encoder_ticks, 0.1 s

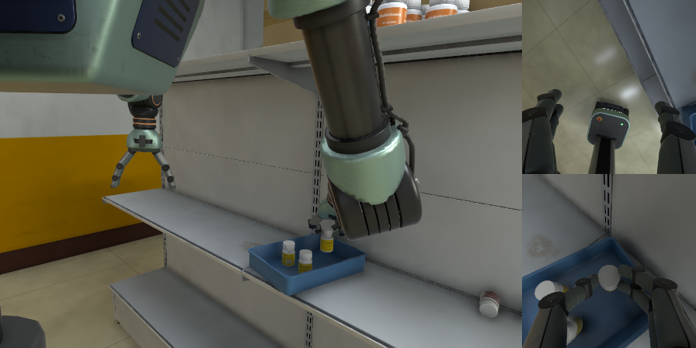R joints 16 20 71 27 -47 75, 652 -391 773, 67 2 -75, 8 -100 4, 23, tips 0 -20 145, 12 21 147, -12 18 146. L joints 76 -12 1 -6 -78 114, 677 115 887, -1 5 -100, 19 -98 -5, 126, tips 0 75 145, 12 -74 147, -12 -74 147. Torso joints 719. Camera -228 -219 1085, 98 1 -18, 2 -100 2
2229,2281,2859,2356,1515,2901,23,0,-20,145,12,21,147,-12,18,146,2913,1910,2061,1983,1157,3343,126,0,75,145,12,-74,147,-12,-74,147,719

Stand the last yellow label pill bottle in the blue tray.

2234,2271,2820,2375,1551,2909,8,0,-5,139,12,6,142,-12,7,143,2915,1910,2057,1983,1159,3343,126,0,75,145,12,-74,147,-12,-74,147,719
